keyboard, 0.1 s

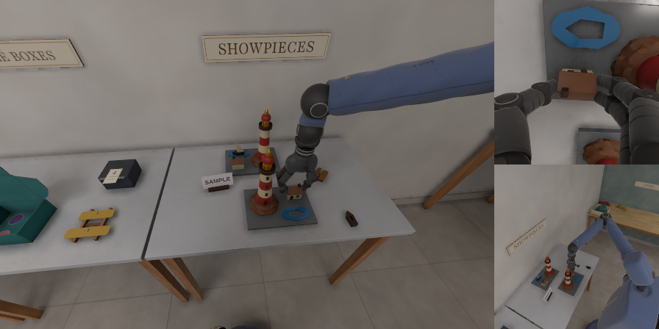R 186 584 480, 0 100 -2, -100 -1 -10, 55, tips 0 -39 177, 15 39 178, -15 38 178. Base. Camera 651, 0 69 72, 100 0 0

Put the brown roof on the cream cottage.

> z7 thumb 0 -2 0 index 0 2 0 middle 0 2 0
